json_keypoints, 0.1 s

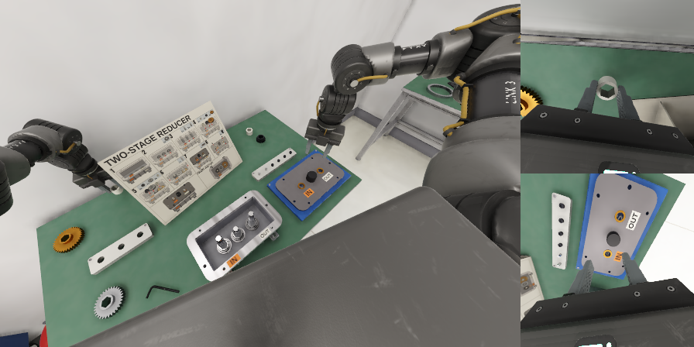R 431 -380 187, 0 0 -100, -68 -73 0, 52. L 665 379 58, 1 0 -100, 13 -99 0, 35. Base. Camera 117 -28 665, 52 -22 -82, -38 -92 0
{"right": {"points": [431.1, -380.7, 306.6, 455.1, -353.9, 186.7, 406.2, -406.5, 186.6]}, "left": {"points": [663.6, 379.1, 178.1, 668.3, 351.9, 58.1, 661.2, 406.3, 58.0]}, "base": [0.0, 0.0, 0.000]}

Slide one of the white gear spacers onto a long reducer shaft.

{"right": {"points": [430.6, -380.5, 306.9, 454.7, -353.8, 186.9, 405.8, -406.3, 186.9]}, "left": {"points": [644.0, 390.3, 206.1, 646.1, 380.0, 86.2, 643.4, 399.8, 86.1]}, "base": [0.2, 0.0, 0.000]}
